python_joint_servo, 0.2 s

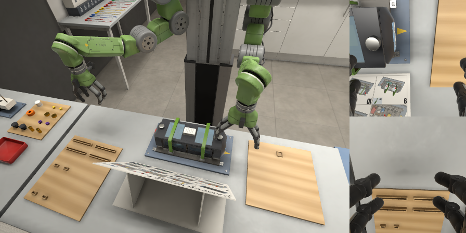R joints 40 -25 92 43 124 143 -7, 387 -453 200, 0 0 -100, -2 100 0, 69, tips 19 -43 147, 18 43 146, -18 43 147, -18 -43 147. L joints -1 -33 76 73 123 144 31, 442 189 175, 8 -1 -100, 5 100 0, 126, tips 18 75 146, 18 -74 147, -18 -74 147, -18 74 147. Torso joints 829. Base. Camera 898 120 776, -63 -23 -74, -27 96 -6
right.servo_j([0.699, -0.435, 1.608, 0.752, 2.171, 2.487, -0.119])
right.gripper.move(0.069)
right.move_thumb(0.019, -0.043, 0.147)
right.move_index(0.018, 0.043, 0.146)
right.move_middle(-0.018, 0.043, 0.147)
right.move_ring(-0.018, -0.043, 0.147)
left.servo_j([-0.018, -0.579, 1.329, 1.270, 2.149, 2.518, 0.543])
left.gripper.move(0.126)
left.move_thumb(0.018, 0.075, 0.146)
left.move_index(0.018, -0.074, 0.147)
left.move_middle(-0.018, -0.074, 0.147)
left.move_ring(-0.018, 0.074, 0.147)
torso.move(0.829)
base.move(0.000, 0.000, 0.000)

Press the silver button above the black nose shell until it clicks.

right.servo_j([0.698, -0.434, 1.607, 0.752, 2.172, 2.487, -0.119])
right.gripper.move(0.070)
right.move_index(0.018, 0.042, 0.146)
right.move_middle(-0.018, 0.042, 0.147)
right.move_ring(-0.018, -0.042, 0.147)
left.servo_j([0.039, -0.596, 1.356, 1.259, 2.224, 2.469, 0.312])
left.move_thumb(0.018, 0.074, 0.146)
left.move_index(0.018, -0.074, 0.146)
left.move_ring(-0.018, 0.074, 0.146)
